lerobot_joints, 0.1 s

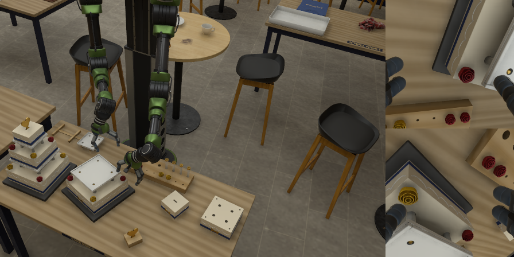R joints -41 14 78 -27 -81 -82, 489 114 903, 3 33 -94, -64 73 24, 94, tips 0 -57 146, 12 54 146, -12 54 146. L joints 23 32 47 50 -98 64, 616 320 908, 8 -22 -97, -1 -97 22, 97, tips 0 58 146, 12 -57 147, -12 -56 147. Torso joints 768. Base. Camera 1619 1013 2293, -70 -27 -66, -42 91 7
{"right_j1.pos": -41.3, "right_j2.pos": 14.0, "right_j3.pos": 78.3, "right_j4.pos": -27.1, "right_j5.pos": -81.1, "right_j6.pos": -81.8, "right_grip.pos": 74, "right_thumb_x.pos": 0.0, "right_thumb_y.pos": -56.8, "right_thumb_z.pos": 145.5, "right_index_x.pos": 11.5, "right_index_y.pos": 53.9, "right_index_z.pos": 146.4, "right_middle_x.pos": -11.5, "right_middle_y.pos": 53.8, "right_middle_z.pos": 146.4, "left_j1.pos": 22.8, "left_j2.pos": 32.0, "left_j3.pos": 47.4, "left_j4.pos": 50.0, "left_j5.pos": -98.0, "left_j6.pos": 64.2, "left_grip.pos": 77, "left_thumb_x.pos": 0.0, "left_thumb_y.pos": 57.6, "left_thumb_z.pos": 146.0, "left_index_x.pos": 11.5, "left_index_y.pos": -57.1, "left_index_z.pos": 147.0, "left_middle_x.pos": -11.5, "left_middle_y.pos": -55.7, "left_middle_z.pos": 146.9, "t1.pos": 767.8, "forward.pos": 0.0, "left.pos": 0.0, "turn_left.pos": 0.0}

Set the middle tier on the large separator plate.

{"right_j1.pos": -44.4, "right_j2.pos": 13.6, "right_j3.pos": 76.3, "right_j4.pos": -22.0, "right_j5.pos": -83.5, "right_j6.pos": -68.2, "right_grip.pos": 67, "right_thumb_x.pos": 0.0, "right_thumb_y.pos": -51.8, "right_thumb_z.pos": 145.5, "right_index_x.pos": 11.5, "right_index_y.pos": 48.9, "right_index_z.pos": 146.4, "right_middle_x.pos": -11.5, "right_middle_y.pos": 48.9, "right_middle_z.pos": 146.4, "left_j1.pos": 24.7, "left_j2.pos": 35.7, "left_j3.pos": 39.3, "left_j4.pos": 42.1, "left_j5.pos": -108.2, "left_j6.pos": 40.1, "left_grip.pos": 71, "left_thumb_x.pos": 0.0, "left_thumb_y.pos": 53.6, "left_thumb_z.pos": 146.0, "left_index_x.pos": 11.5, "left_index_y.pos": -53.1, "left_index_z.pos": 147.0, "left_middle_x.pos": -11.5, "left_middle_y.pos": -51.7, "left_middle_z.pos": 146.9, "t1.pos": 767.8, "forward.pos": 0.0, "left.pos": 0.0, "turn_left.pos": 0.0}
